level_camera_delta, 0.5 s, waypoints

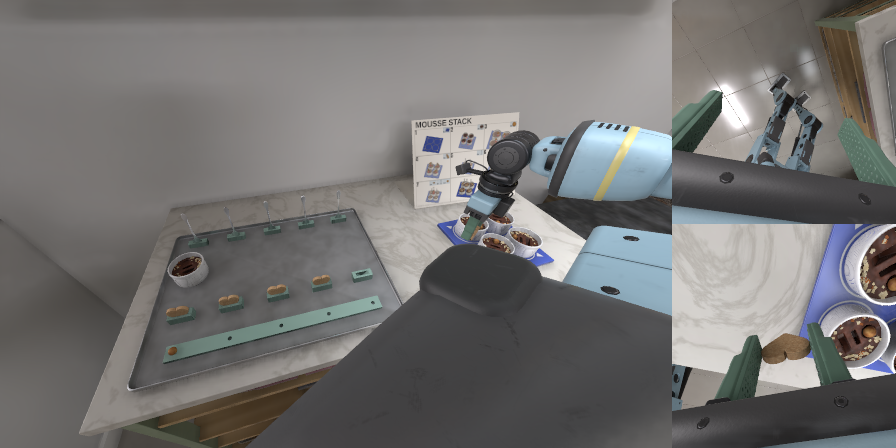R 344 413 436, 0 100 1, 74 -1 67, 44. L -396 204 -125, 1 100 -1, 36 1 93, 110. Base. Head -39 42. Camera 539, 0 67 74, 100 0 0

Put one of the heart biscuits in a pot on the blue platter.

R664514531500469499498 L500500500 B500500500
